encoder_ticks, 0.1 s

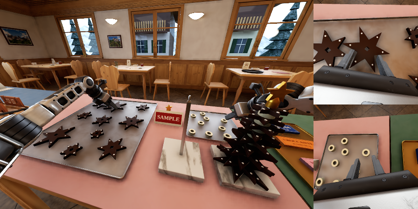R joints 119 49 -124 96 85 -43 37, 598 -239 861, 62 16 -77, 25 -97 0, 35. L joints 75 48 -53 53 78 -72 -21, 645 422 823, 52 -18 -84, -33 -95 0, 66. Torso joints 229. Base. Camera 130 19 1132, 87 19 -45, 21 -98 0
3405,2605,641,3135,3013,1556,2467,35,2899,2596,1444,2649,2930,1226,1810,66,229,0,0,2048

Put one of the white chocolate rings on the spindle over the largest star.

3405,2605,641,3135,3013,1556,2467,35,2898,2592,1444,2644,2929,1229,1807,66,229,0,0,2048
